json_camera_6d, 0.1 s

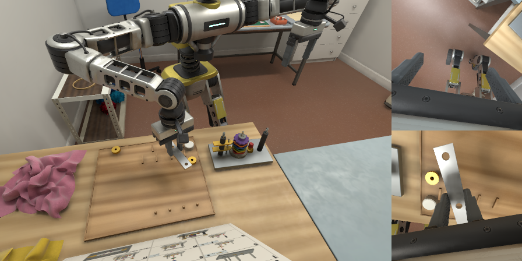R -65 59 626, -2 71 70, -81 40 -43, 25. L 363 -259 718, -2 71 71, -84 37 -40, 110. Base. Camera 571, 2 -71 -71
{"right": {"position": [-0.065, 0.059, 0.626], "rotation": [0.585, 0.579, -0.568, -0.811, 0.399, -0.428], "gripper": 0.025}, "left": {"position": [0.363, -0.259, 0.718], "rotation": [0.545, 0.601, -0.585, -0.838, 0.371, -0.400], "gripper": 0.110}, "base": [0.000, 0.000, 0.000]}

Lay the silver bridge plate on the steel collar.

{"right": {"position": [-0.012, 0.022, 0.606], "rotation": [0.812, 0.428, -0.397, -0.583, 0.562, -0.586], "gripper": 0.000}, "left": {"position": [0.363, -0.259, 0.719], "rotation": [0.545, 0.601, -0.585, -0.838, 0.371, -0.401], "gripper": 0.110}, "base": [0.000, 0.000, 0.000]}
